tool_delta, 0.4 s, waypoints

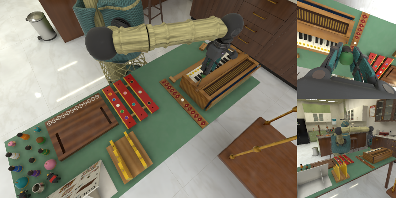R 304 574 508, -1 100 0, -81 0 -59, 30. Base. Camera 890, -1 87 49, 100 1 0

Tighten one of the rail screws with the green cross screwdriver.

R502501504501500547470 B500500500
